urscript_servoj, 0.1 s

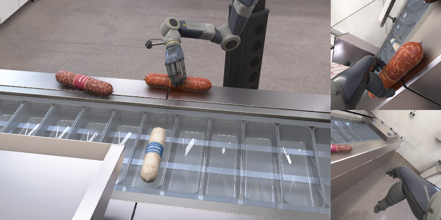R joints 80 82 -61 122 67 -93 61, 429 -319 1147, 9 13 -99, 91 -42 2, 96, tips 15 -12 123, 21 106 124, 4 106 125, -13 107 122, -28 104 102. L joints -73 24 56 93 -78 -87 44, 459 200 930, -4 49 -87, -70 -63 -33, 71, tips 15 -4 124, 21 -90 126, 4 -90 126, -13 -91 122, -27 -92 108. Torso joints 636. Camera 1350 1362 1811, -48 -67 -57, -81 59 -1
servoj([1.3909, 1.4387, -1.0703, 2.1228, 1.1757, -1.6190, 1.0659]) # right
rq_move(0) # right
set_thumb([0.015, -0.012, 0.123]) # right
set_index([0.021, 0.106, 0.124]) # right
set_middle([0.004, 0.106, 0.125]) # right
set_ring([-0.013, 0.107, 0.122]) # right
set_little([-0.028, 0.104, 0.102]) # right
servoj([-1.2741, 0.4268, 0.9796, 1.6204, -1.3696, -1.5111, 0.7718]) # left
rq_move(66) # left
set_thumb([0.015, -0.004, 0.124]) # left
set_index([0.021, -0.090, 0.126]) # left
set_middle([0.004, -0.090, 0.126]) # left
set_ring([-0.013, -0.091, 0.122]) # left
set_little([-0.027, -0.092, 0.108]) # left
set_torso([0.636])

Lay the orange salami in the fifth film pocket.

rq_move(81) # left
set_thumb([0.015, -0.009, 0.124]) # left
set_index([0.021, -0.087, 0.126]) # left
set_middle([0.004, -0.086, 0.126]) # left
set_ring([-0.013, -0.087, 0.122]) # left
set_little([-0.027, -0.088, 0.109]) # left
